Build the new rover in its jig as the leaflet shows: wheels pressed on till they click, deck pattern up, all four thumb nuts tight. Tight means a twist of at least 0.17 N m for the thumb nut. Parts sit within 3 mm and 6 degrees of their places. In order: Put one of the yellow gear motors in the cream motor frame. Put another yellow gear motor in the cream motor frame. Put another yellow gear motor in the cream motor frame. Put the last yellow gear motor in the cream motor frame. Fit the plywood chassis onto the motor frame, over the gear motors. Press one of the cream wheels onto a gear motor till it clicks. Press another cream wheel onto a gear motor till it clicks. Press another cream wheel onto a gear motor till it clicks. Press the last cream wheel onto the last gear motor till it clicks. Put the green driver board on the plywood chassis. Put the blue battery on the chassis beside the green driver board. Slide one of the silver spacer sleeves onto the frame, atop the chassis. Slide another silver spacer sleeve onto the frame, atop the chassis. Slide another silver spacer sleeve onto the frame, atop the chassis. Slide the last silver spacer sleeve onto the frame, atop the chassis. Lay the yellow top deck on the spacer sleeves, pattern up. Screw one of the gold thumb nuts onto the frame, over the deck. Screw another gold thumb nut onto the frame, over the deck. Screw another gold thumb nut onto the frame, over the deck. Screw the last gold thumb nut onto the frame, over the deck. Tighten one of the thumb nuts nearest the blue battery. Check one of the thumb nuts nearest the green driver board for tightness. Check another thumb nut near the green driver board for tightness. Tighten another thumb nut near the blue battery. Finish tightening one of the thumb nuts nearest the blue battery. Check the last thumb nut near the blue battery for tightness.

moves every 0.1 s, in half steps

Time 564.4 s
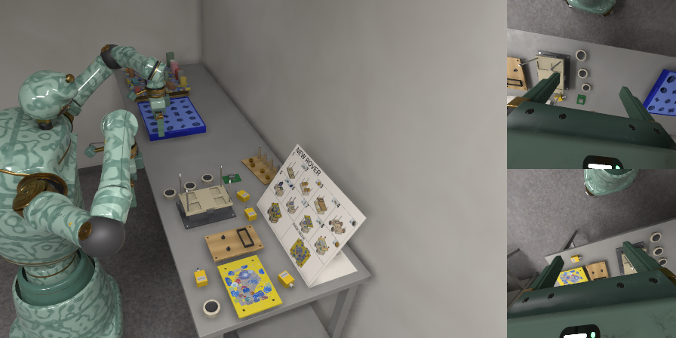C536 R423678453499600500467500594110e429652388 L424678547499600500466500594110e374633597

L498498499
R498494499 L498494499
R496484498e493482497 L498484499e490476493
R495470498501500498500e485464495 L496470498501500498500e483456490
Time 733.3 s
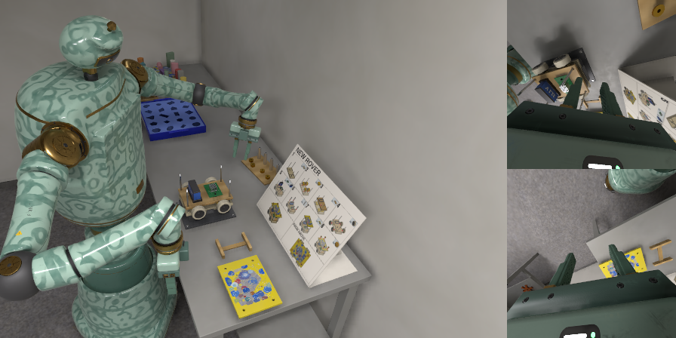C536 R461699396500600500485500599062e399653361 L502707547487597479599511489034e453669602

L598546575507430490500
L596552574505432489500
L596556574503432488500
L594558574499432488500
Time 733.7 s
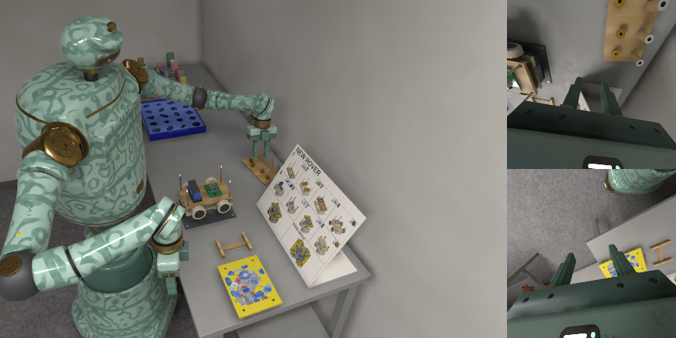C536 R461699396500600500485500599062e399653361 L522717563504598481592504539034e453673600

L589554569497436488500
L575544558498448490500
L557534544497460492500
L534522526499474493500
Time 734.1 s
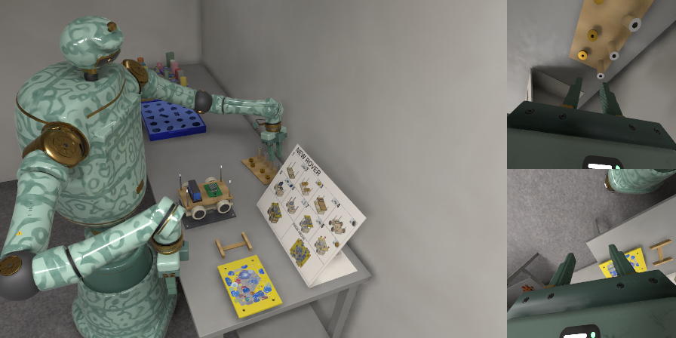C536 R461699396500600500485500599062e399653361 L538727576516597482570502572034e457673594

L517510512501486494500
L506504505
hold
hold
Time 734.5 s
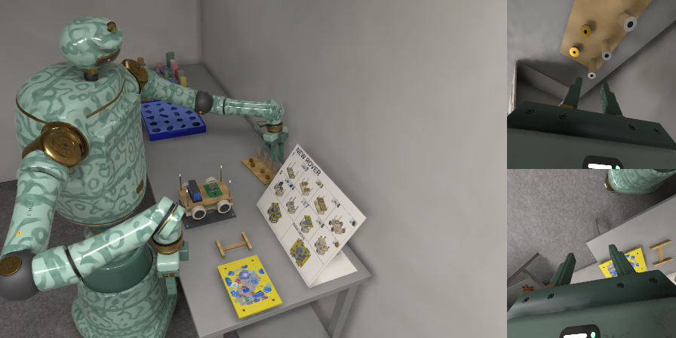C536 R461699396500600500485500599062e399653361 L541728578520597483565500576034e458673593

hold
L498500499
hold
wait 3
L500506500
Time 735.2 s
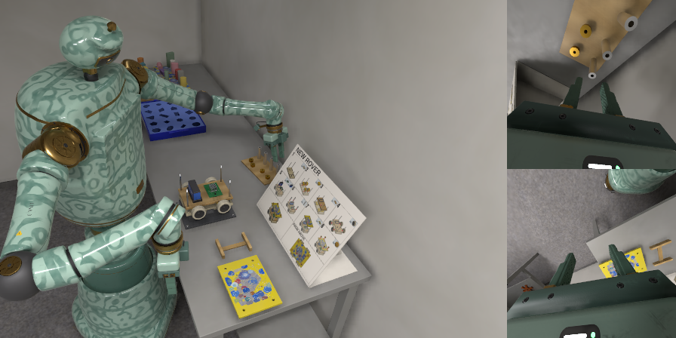C536 R461699396500600500485500599062e399653361 L541728578520597483565500576034e457674593

L501514498
L501524498
L503534499
L502540501
